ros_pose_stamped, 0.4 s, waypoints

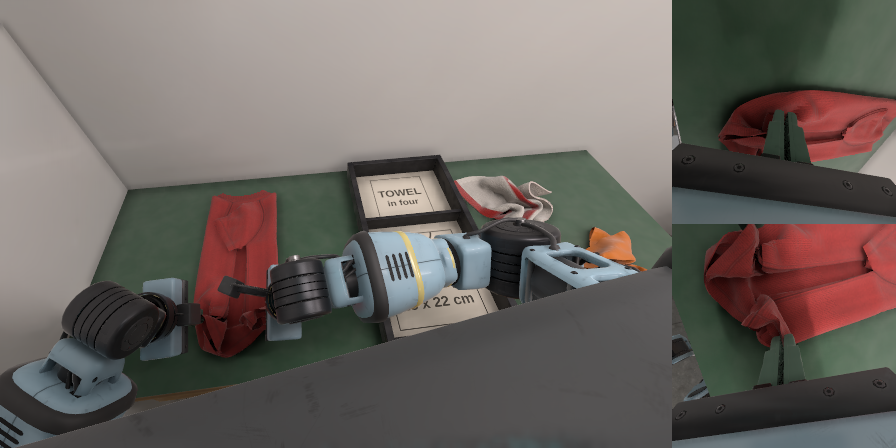R 379 36 851, 34 27 -90, 94 -18 30, 3. L 400 173 852, 35 -12 -93, 92 -11 37, 3. Base. Head -15 52. Camera 130 -19 1399, 59 -16 -79, -26 -97 0
right_pose: {position: {x: 0.3789, y: 0.0356, z: 0.8514}, orientation: {x: 0.736, y: 0.638, z: 0.224, w: 0.010}}
right_gripper: {position: 0.0029}
left_pose: {position: {x: 0.4003, y: 0.1734, z: 0.8520}, orientation: {x: 0.739, y: 0.647, z: 0.096, w: 0.164}}
left_gripper: {position: 0.0029}
base: {forward: 0.0000, left: 0.0000, turn_left: 0.000}
head: {pan: -0.263, tilt: 0.909}

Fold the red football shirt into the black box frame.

right_pose: {position: {x: 0.3787, y: 0.0355, z: 0.8512}, orientation: {x: 0.736, y: 0.638, z: 0.224, w: 0.010}}
right_gripper: {position: 0.0046}
left_pose: {position: {x: 0.4001, y: 0.1724, z: 0.8520}, orientation: {x: 0.739, y: 0.647, z: 0.095, w: 0.163}}
left_gripper: {position: 0.0054}
